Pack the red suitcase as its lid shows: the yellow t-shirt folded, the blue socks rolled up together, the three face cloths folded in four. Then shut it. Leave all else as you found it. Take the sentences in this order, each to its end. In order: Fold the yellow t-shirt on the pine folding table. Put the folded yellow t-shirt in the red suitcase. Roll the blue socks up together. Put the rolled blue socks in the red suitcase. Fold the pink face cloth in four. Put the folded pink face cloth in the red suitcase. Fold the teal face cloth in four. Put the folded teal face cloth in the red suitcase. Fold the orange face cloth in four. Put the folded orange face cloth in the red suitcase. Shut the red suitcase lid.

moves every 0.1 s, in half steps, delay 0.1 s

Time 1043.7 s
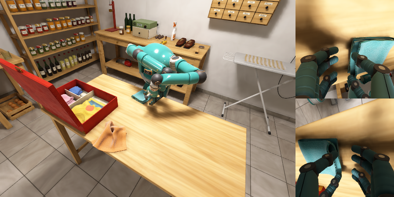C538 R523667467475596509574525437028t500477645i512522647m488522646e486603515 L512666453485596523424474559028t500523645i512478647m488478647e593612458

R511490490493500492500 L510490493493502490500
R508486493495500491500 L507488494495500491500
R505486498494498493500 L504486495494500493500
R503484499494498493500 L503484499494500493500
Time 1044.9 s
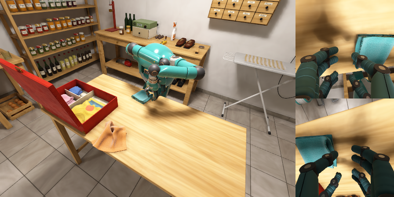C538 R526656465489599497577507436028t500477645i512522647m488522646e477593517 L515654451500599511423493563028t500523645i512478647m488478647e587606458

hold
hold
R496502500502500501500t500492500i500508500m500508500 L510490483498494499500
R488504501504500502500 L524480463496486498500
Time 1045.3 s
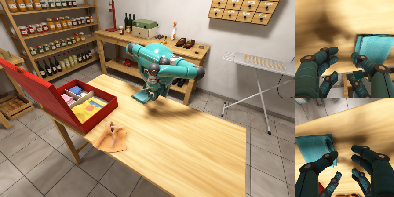C538 R526655465489599497577507436029t500477645i512523647m488523646e477592517 L515654450500599511422493562028t500523645i512478647m488478647e587606458

R482506501506500501500i500506500 L535470448495480497500
R480508500508500502500 L540466443493476497500
R479508501509500504500 L541464446491472496500
R479508501507500503500 L541466455492472494500
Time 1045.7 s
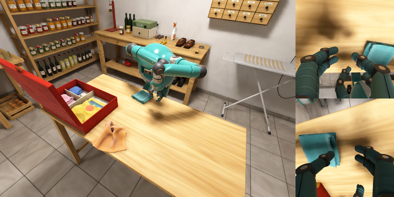C538 R522656466488599502577511437043t500469645i512530647m488530646e475594516 L522647439501600507413497549028t500523645i512478647m488478647e591604459

R479508501507500503500 L541466464495472497500
R479508501505500503500 L540468470496472498500
R482508501505500503500e496500500 L540470475498470499500
R479508501505500503500 L541470479498470499500
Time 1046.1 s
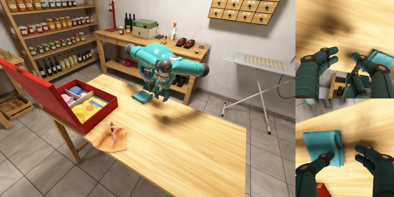C538 R517658466485599507576516437044t500469645i512530647m488530646e474596515 L531640432501600504404500530028t500523645i512478647m488478647e594602461

R483508503505500503500 L539470483496472500500
R483510503505500503500 L539472487496472500500
R482508501505500503500 L538474494497472501500
R482508501505500503500 L538474498498470499500
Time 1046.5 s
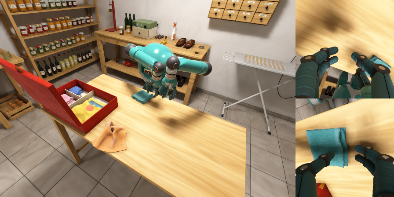C538 R513660467484598511576520438044t500469645i512530647m488530646e473596515 L540634428500600502400500508028t500523645i512478647m488478647e599600464

R484508501505500503500 L539474502498470499500
R483510503 L536476508498472499500
R488508503504500502500 L530482512498478499500
R490506502 L519488511498484499500
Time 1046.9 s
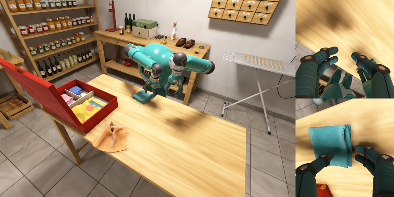C538 R510662467482597514576523439044t500469645i512530647m488530646e471598514 L548629429500600500401500487028t500523645i512478647m488478647e605599467

L510494507
L503498504500496500500
L500500500
Le503496504
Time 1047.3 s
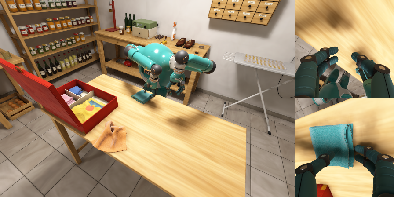C538 R509662467482597515576524439044t500469645i512530647m488530646e470598514 L550628431500600500402500481028t500523645i512478647m488478647e607599468

hold
hold
R500506500
R501514498
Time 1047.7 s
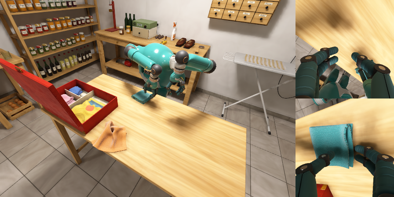C538 R509662467482597515576524439044t500469645i512530647m488530646e470598514 L550628431500600500402500481028t500523645i512478647m488478647e607598469

R501520498
R501524498
R500526500500502500500
R500524500
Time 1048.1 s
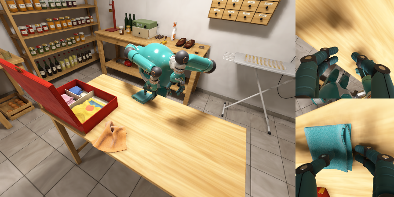C538 R509668467482597515575524439044t500469645i512530647m488530646e470601513 L550628431500600500402500481028t500523645i512478647m488478647e607598469

R500518500498500499500
R500514500
R500508500
hold
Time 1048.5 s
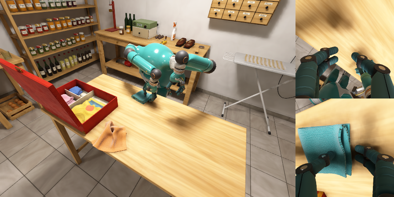C538 R509671467482597515575523438044t500469645i512530647m488530646e469602513 L550628431500600500402500481028t500523645i512478647m488478647e607598469

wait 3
R498502499
R498504499
R500506500
R499504502
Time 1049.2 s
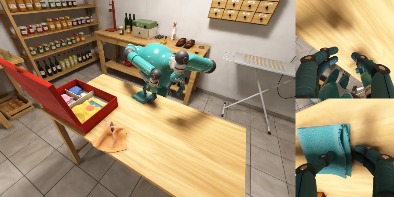C538 R509671467482597515575523438044t500469645i512530647m488530646e469603513 L550628431500600500402500481028t500523645i512478647m488478647e607598469

R499504502
R498504499
R500504500
hold
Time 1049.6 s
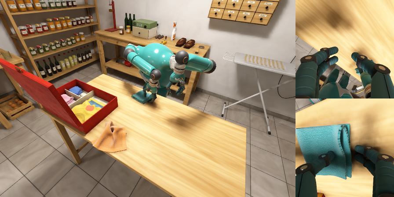C538 R509672467482597515575523438043t500469645i512530647m488530646e469603513 L550628431500600500402500481028t500523645i512478647m488478647e607598469

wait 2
R498502499499500497500i500501500
R497504501495500496500
R497502501494500495500
R499502502496500494500t500499500
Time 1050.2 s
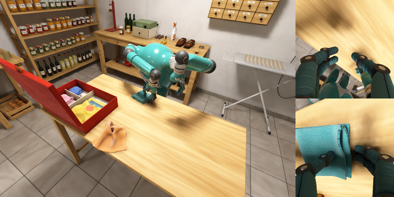C538 R509672467484598512576520438043t500469645i512530646m488530646e466602513 L550628431500600500402500481028t500523645i512478647m488478647e607598469

R500502500497500496500t500499501
R500504500
Rt500498501
hold
